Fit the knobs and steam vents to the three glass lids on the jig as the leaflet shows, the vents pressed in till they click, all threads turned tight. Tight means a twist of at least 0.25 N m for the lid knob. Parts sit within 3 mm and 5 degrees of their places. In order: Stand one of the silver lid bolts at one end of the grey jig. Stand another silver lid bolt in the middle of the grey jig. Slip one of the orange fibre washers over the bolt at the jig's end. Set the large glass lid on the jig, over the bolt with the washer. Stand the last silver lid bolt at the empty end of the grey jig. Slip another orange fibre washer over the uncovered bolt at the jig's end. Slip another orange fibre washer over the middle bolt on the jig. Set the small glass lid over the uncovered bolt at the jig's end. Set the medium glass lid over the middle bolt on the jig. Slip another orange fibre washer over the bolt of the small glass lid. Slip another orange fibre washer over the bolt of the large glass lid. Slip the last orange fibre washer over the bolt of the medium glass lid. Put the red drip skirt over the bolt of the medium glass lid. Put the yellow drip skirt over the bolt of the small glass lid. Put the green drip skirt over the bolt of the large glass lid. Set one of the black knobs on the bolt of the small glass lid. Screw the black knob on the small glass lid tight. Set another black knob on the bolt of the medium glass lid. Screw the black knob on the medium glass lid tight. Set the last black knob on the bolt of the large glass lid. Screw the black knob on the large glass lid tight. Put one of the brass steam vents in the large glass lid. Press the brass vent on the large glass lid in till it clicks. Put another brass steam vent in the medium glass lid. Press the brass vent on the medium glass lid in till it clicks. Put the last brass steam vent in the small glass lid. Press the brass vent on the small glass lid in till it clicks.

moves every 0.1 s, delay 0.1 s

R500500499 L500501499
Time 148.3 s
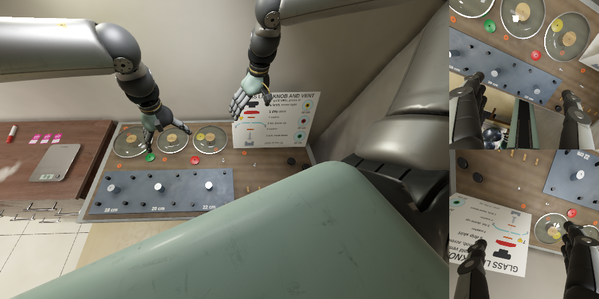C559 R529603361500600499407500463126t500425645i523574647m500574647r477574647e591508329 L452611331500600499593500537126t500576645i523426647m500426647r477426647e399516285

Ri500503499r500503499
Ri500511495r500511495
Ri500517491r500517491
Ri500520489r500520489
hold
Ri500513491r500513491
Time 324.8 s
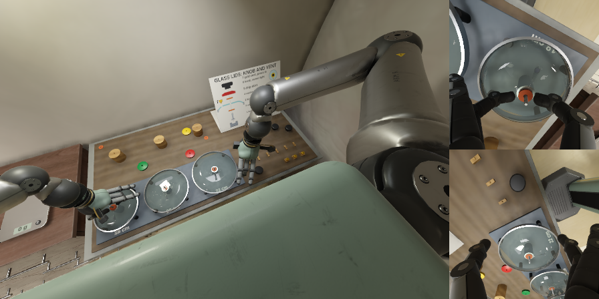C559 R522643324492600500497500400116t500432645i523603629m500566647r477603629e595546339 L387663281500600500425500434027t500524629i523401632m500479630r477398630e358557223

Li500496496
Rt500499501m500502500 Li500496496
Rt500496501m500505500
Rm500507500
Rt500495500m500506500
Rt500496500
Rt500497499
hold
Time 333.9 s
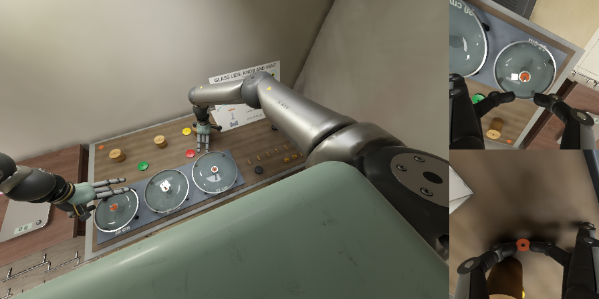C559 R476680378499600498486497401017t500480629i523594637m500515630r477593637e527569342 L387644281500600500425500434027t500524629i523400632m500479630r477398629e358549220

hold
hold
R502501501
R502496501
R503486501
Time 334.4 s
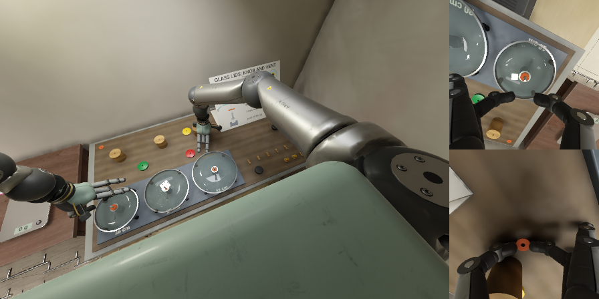C559 R476679378499600498486498401017t500480629i523592638m500515630r477591638e528569342 L388644281500600500425500434027t500524629i523400632m500479630r477398629e358549220

R505474502
R508461501
R511451501e522465511
R513447501e523463509
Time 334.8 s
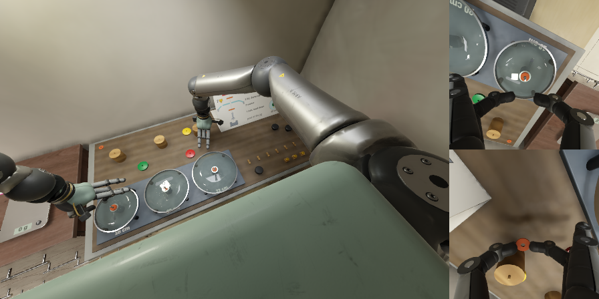C559 R478666379500600500486500401017t500480629i523589640m500515630r477587641e534561345 L388643281500600500425500434027t500524629i523400632m500479630r477398629e358549219

R513447501e520464507
R512449502
R512449500e516466501
R514452492e519464499
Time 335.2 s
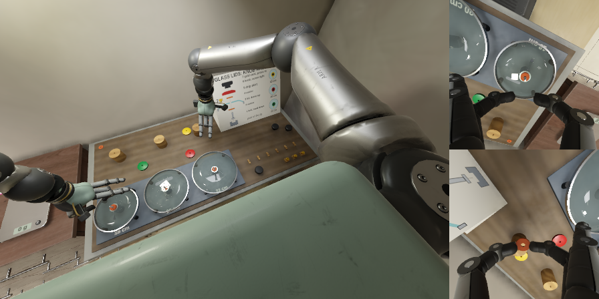C559 R483642380500600500486500401017t500480629i523589640m500515630r477587642e544545348 L387643281500600500425500434027t500524629i523400632m500479630r477398629e358549219

R515459482e521464497
R516480467e522475497
R515500454e522488498
R514512448
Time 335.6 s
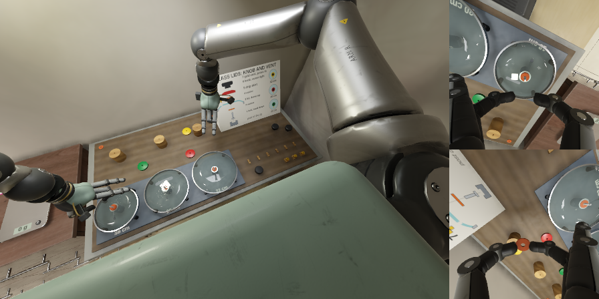C559 R489629369500600501486501401017t500480629i523589640m500515630r477587642e554531347 L388643281500600500425500434027t500524629i523400632m500479630r477398629e358549219

R513514449
R513514449
R513515448
R512515448e503507501
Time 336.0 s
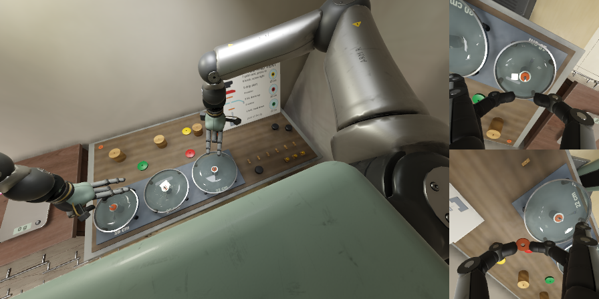C559 R495634347500600501486501401017t500480629i523589640m500515630r477587642e562533347 L387643281500600500425500434027t500524629i523400632m500479630r477398629e358549219

R510516450e496507501
R500521458
R489527468
R480532478
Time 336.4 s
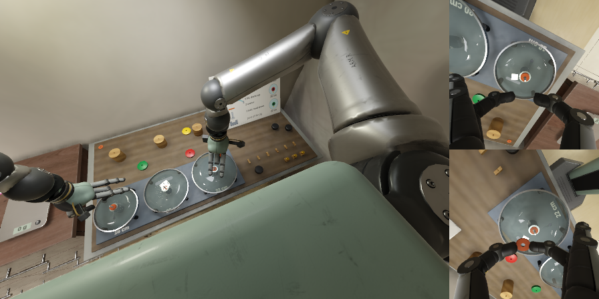C559 R496642327500600501486501401017t500480629i523589640m500515630r477587642e559537348 L387642281500600500425500434027t500524629i523400632m500479630r477398629e357549220

R477532488
R486524495
R496515498e495514500
R501507499
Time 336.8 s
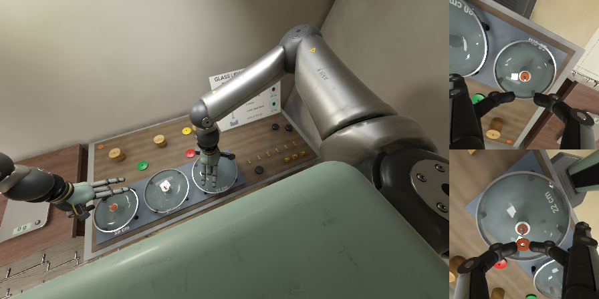C559 R489653323501600500486500401017t500480629i523589640m500515630r477587642e548546348 L388643281500600500425500434027t500524629i523400632m500479630r477398629e358549219

R502503500
R501501500
hold
hold
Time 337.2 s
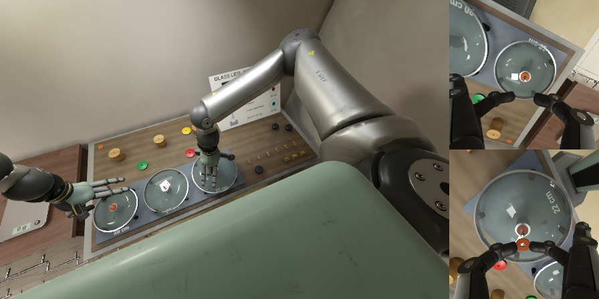C559 R488654323500600500486500401017t500480629i523589640m500515630r477587642e548548349 L387642281500600500425500434027t500524629i523400632m500479630r477398629e358549219

hold
R503502499
R505504499
R507505499
R508506499
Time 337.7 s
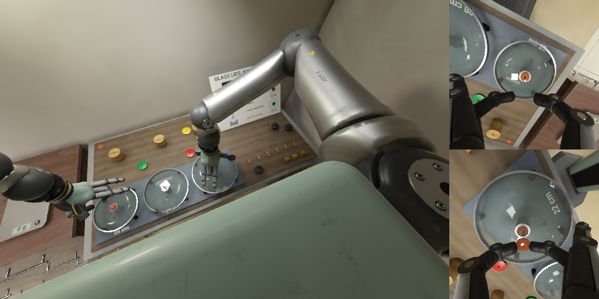C559 R489655323500600500486500401017t500480629i523589640m500515630r477587642e548548349 L387642281500600500425500434027t500524629i523400632m500479630r477398629e358549219

R505506499
R501504499
R499503500
R499503500
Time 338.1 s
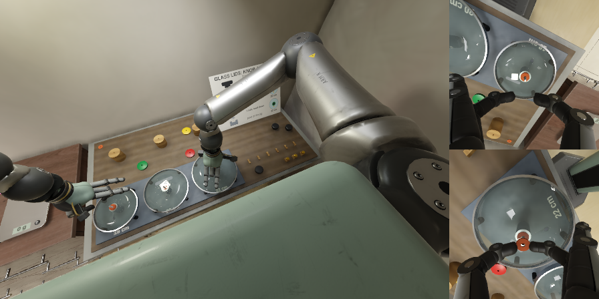C559 R491657322500600500486500401017t500480629i523589640m500515630r477587642e550550349 L387642281500600500425500434027t500524629i523400632m500479630r477398629e358549219

R500504499
R501504499
R501503500
R501502500t500506496m500492497r500502499
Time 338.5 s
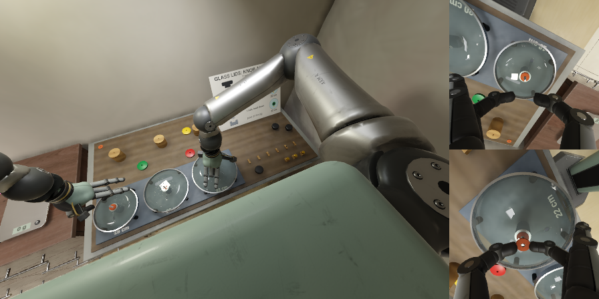C559 R490658322500600500486500401017t500480629i523589640m500515630r477587642e549551349 L387642281500600500425500434027t500524629i523400632m500479630r477398629e358549219

hold
R501501499
hold
hold
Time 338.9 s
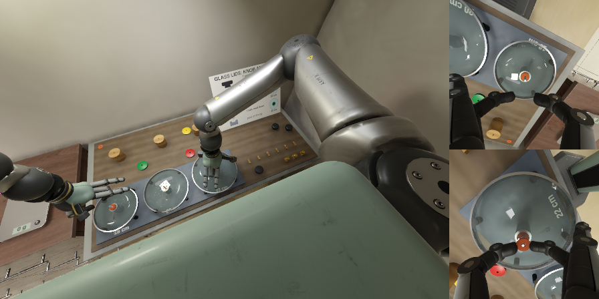C559 R490658323500600500486500401017t500481629i523589640m500516631r477588641e549551349 L387642281500600500425500434027t500524629i523400632m500479630r477398629e358549219

hold
R501504499
R501508499
R501510499
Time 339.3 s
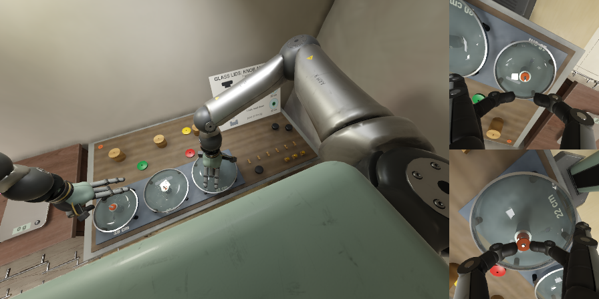C559 R491659323500600500486500401017t500481629i523589640m500516631r477588640e549551349 L387642281500600500425500434027t500524629i523400632m500479630r477398629e358549219

R501509500
hold
R501502499
hold
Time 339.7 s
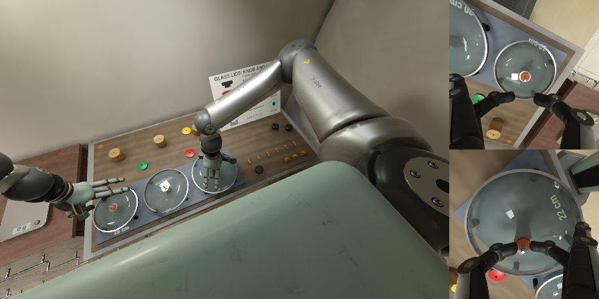C559 R491662323500600500486500401017t500481628i523589640m500516631r477588640e549554348 L387642281500600500425500434027t500524629i523400632m500479630r477398629e358549219

hold
hold
Rt500502499m500495498
Rt500499500m500499500
Rm500501500
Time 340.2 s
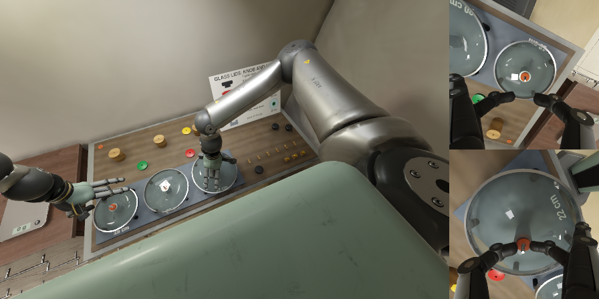C559 R491662323500600500486500401017t500481628i523589640m500516631r477588640e549554348 L387642281500600500425500434027t500524629i523400632m500479630r477398629e358549219

Rt500499500
Rt500498500m500502500
Rm500503500
Rt500495500m500506500
Rt500497500m500506500
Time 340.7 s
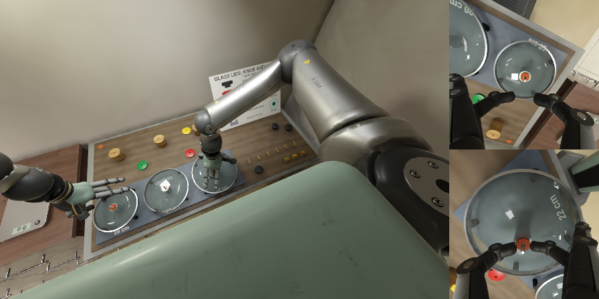C559 R491662322500600500486500401020t500479628i523589640m500517631r477588640e549554348 L387642281500600500425500434027t500524629i523400632m500479630r477398629e358549219

Rm500504500
hold
hold
hold
R501495500 Lt500502500m500498500
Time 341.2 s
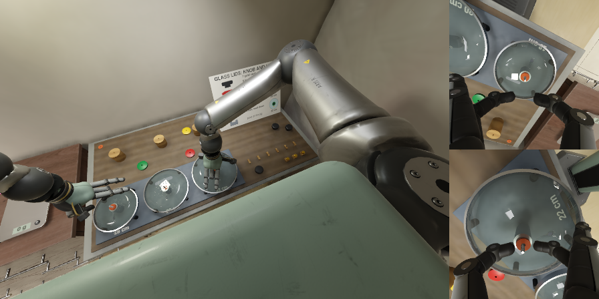C559 R491662322500600500486500401027t500477628i523589640m500522631r477588640e549554348 L387642281500600500425500434027t500524629i523400632m500479630r477398629e358549219

R501489500
R502484500i500506496r500506496
R505481501i500509493r500510493
R517478506i500507494
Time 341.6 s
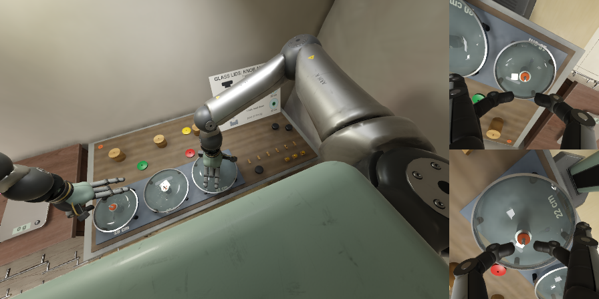C559 R491656323500600500486500401028t500476628i523591639m500522631r477591639e550551349 L387642281500600500425500434031t500525629i523400632m500477631r477398629e358549219

R530479511r500505496
R540482515i500504497r500506495e545483497
R544485517i500511491r500505495e550483494
R546487518r500505496e553486490
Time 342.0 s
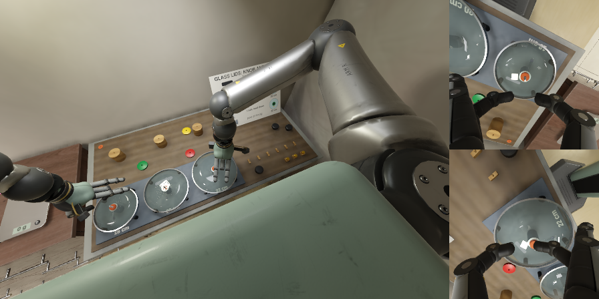C559 R504648328500600500486500401028t500476628i523594637m500522631r477599633e564544348 L387642281500600500425500434031t500525629i523400632m500477631r477398629e358549219

R545490518i500507494
R546493518r500504496
R545494518r500503497
R545496517
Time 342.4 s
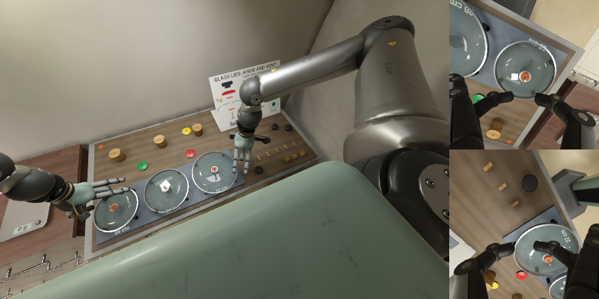C559 R524644336500600500486500401028t500476628i523602629m500522631r477601631e587541342 L387643281500600500425500434031t500525629i523400632m500477631r477398629e358549219

R544499516r500503497e542500476
R538501514e532500479
R528501511
R515501506
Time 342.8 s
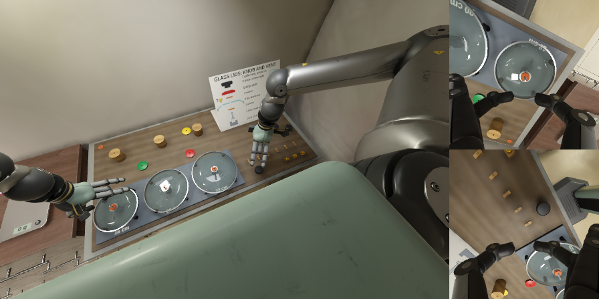C559 R541643343499600500486500401028t500476628i523602629m500522631r477600631e606541332 L387643281500600500425500434031t500525629i523400632m500477631r477398629e357549219

hold
hold
hold
hold
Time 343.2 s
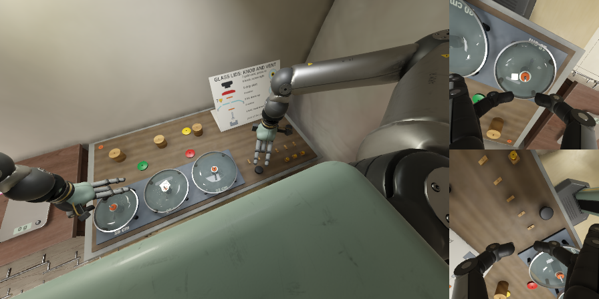C559 R544643344500600500486500401028t500476628i523602629m500522631r477600631e609541329 L387643281500600500425500434031t500525629i523400632m500477631r477398629e358549219

hold
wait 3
B501503497
R500500500 B503513490
B507528479
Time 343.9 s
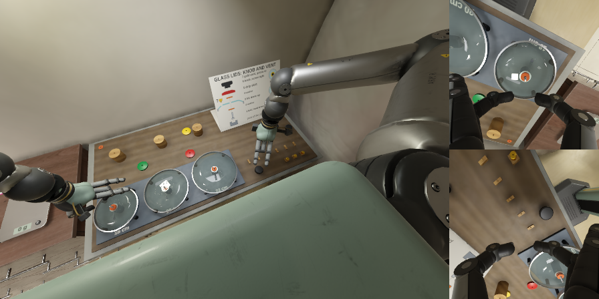C559 R543643344500600500486500401028t500476628i523602629m500522631r477600631e608541329 L387643281500600500425500434031t500525629i523400632m500477631r477398629e357549219

R496500499 B511541468
B514550460
B515556456
B516557455
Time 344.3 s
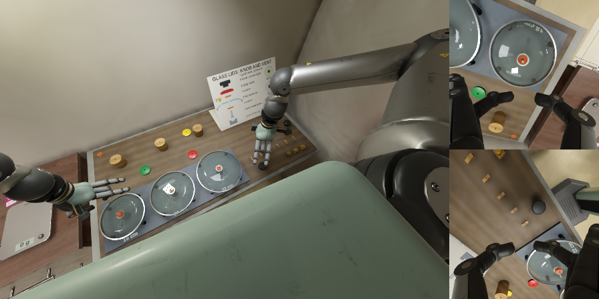C559 R543643344500600500486500401028t500476628i523602629m500522631r477600631e608541330 L387643282499600500425500434031t500525629i523400632m500477631r477398629e357549220

R502501499 B515555457
B514548461
B510537469
B507525479
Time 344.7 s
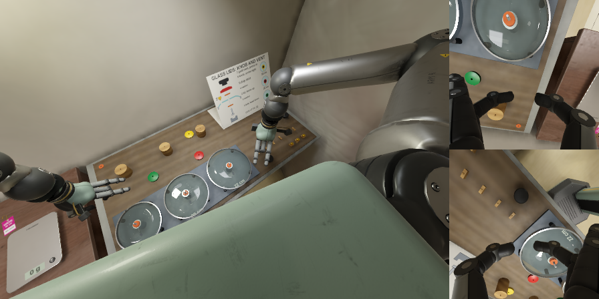C558 R544643344500600500486500401028t500476628i523602629m500522631r477600631e609541330 L388643282500600500425500434031t500525629i523400632m500477631r477398629e358549220

B503512491
hold
hold
hold
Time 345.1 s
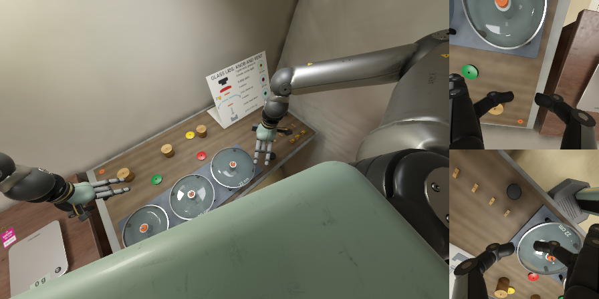C559 R544643344500600500486500401028t500476628i523602629m500522631r477600631e609541329 L388643281500600500425500434031t500525629i523400632m500477631r477398629e358549220

hold
hold
hold
hold
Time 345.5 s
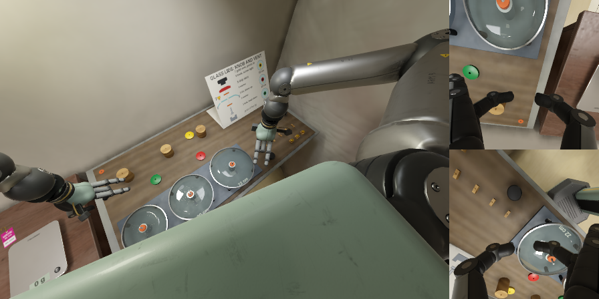C559 R543643344500600500486500401028t500476628i523602629m500522631r477600631e609541329 L387643281500600500425500434031t500525629i523400632m500477631r477398629e358549219

hold
L488500498500503500500
L474500497500506500500
L463503501500509500500
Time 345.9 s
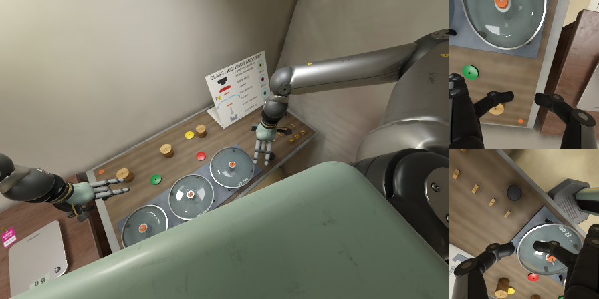C559 R543643344500600500486500401028t500476628i523602629m500522631r477600631e608541329 L385643281500600500424500435031t500525629i523400632m500477631r477398629e357549218

L459507509500512500500
L461513521500515500500
L466518530500517500500
L469520534500518501500
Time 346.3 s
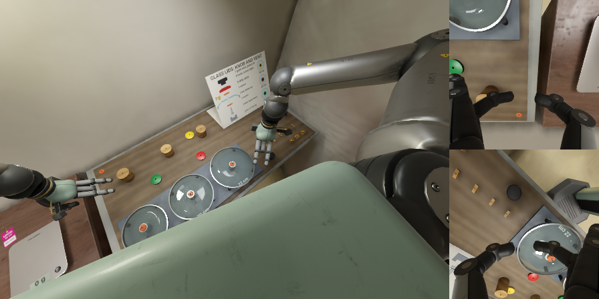C558 R543643344500600500486500401028t500476628i523602629m500522631r477600631e608541330 L369646287500600500414500449031t500525629i523400632m500477631r477398629e358550219

L469520535500518501500e504504539
L469520535500517501500e507503541
L468520535501517501500e509505543
L470520535501518500500
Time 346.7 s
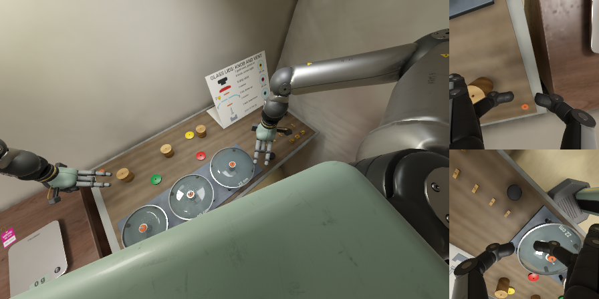C559 R543643344500600500486500401028t500476628i523602629m500522631r477600631e609541329 L355654302500600499404500474031t500525629i523400632m500477631r477398629e360552236

L472520536500518500500
L483520536500514501500
L494520536501510502500
L502521534501507501500
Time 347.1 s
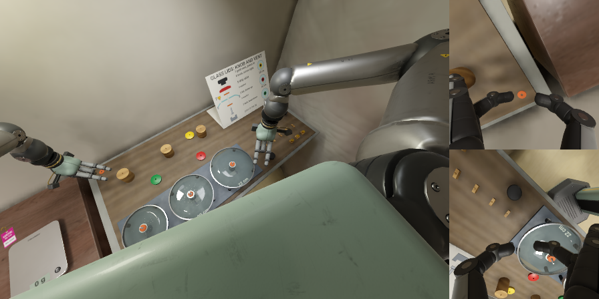C559 R543643344500600500486500401028t500476628i523602629m500522631r477600631e609541329 L344663318501600499400501498031t500525629i523400632m500477631r477398629e368557257

L505520527500504501500
L504516517
L501512505
L500507499501500500500
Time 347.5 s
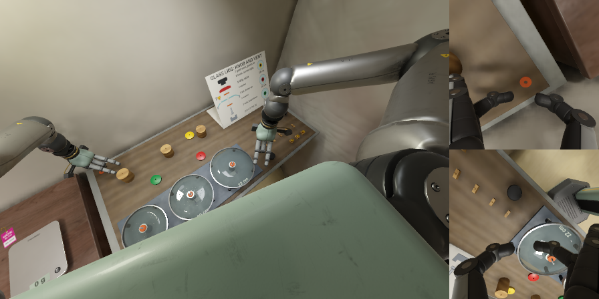C559 R543643343500600500486500401028t500476628i523602629m500522631r477600631e608541329 L345672330500600499400500506031t500525629i523400632m500477631r477398629e380566273

hold
hold
L500501499
hold
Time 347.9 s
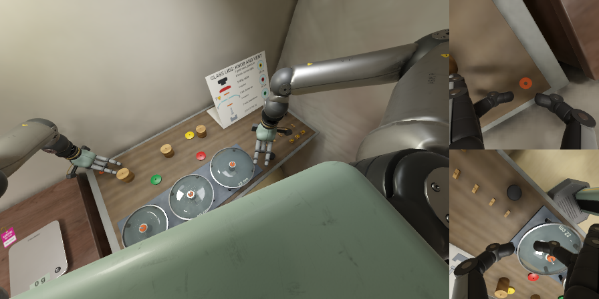C559 R543643343500600500486500401028t500476628i523602629m500522631r477600631e609541329 L346673330500600500400500506031t500525629i523400632m500477631r477398629e380567273

hold
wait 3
L500500498
hold
hold
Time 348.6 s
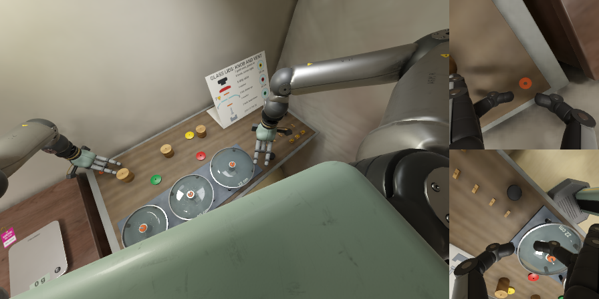C559 R543643343500600500486500401028t500476628i523602629m500522631r477600631e609541329 L345673330500600500400500506031t500525629i523400632m500477631r477398629e380567273

L501500499
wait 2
L500503497
L500507495
L501511493
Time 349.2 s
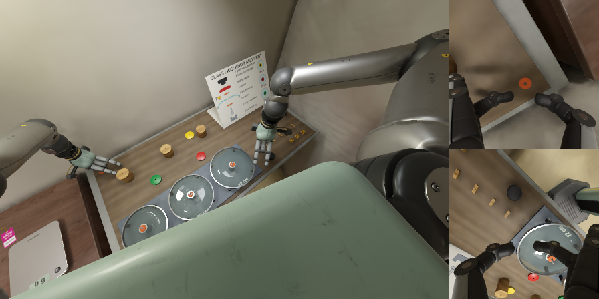C559 R543643343500600500486500401028t500476628i523602629m500522631r477600631e609541329 L345674330500600500400500506031t500525629i523400632m500477631r477398629e380567273

L501512493
L501509495
L501506498
hold
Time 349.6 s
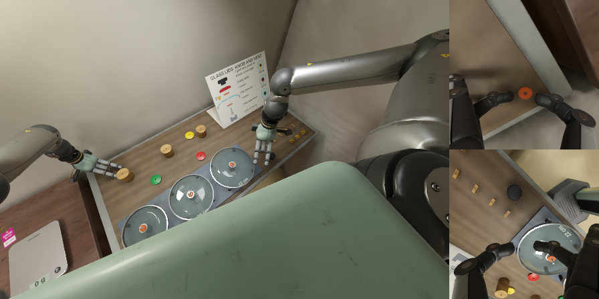C559 R543643343500600500486500401028t500476628i523602629m500522631r477600631e609541329 L345678327500600500400500506031t500525629i523400632m500477631r477398629e380569272

hold
L500500499
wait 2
L500502499
hold
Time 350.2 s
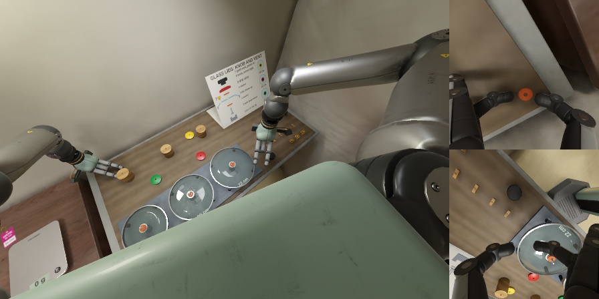C559 R543643343500600500486500401028t500476628i523602629m500522631r477600631e609541329 L345679328500600500400500506031t500525629i523400632m500477631r477398629e380570272

L500503499
L500503499
L500502499
Li500495495
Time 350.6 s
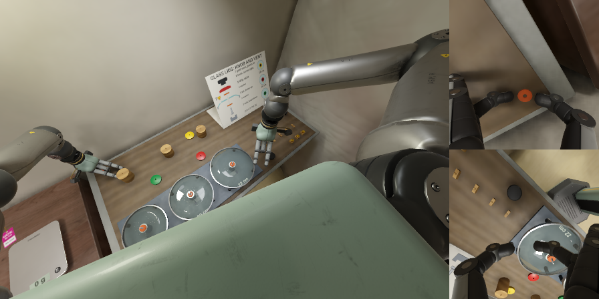C559 R543643343500600500486500401028t500476628i523602629m500522631r477600631e609541329 L345680328500600500400500506031t500525629i523400632m500477631r477398629e381571273

Li500494495
hold
Li500497497
L501501499i500501500
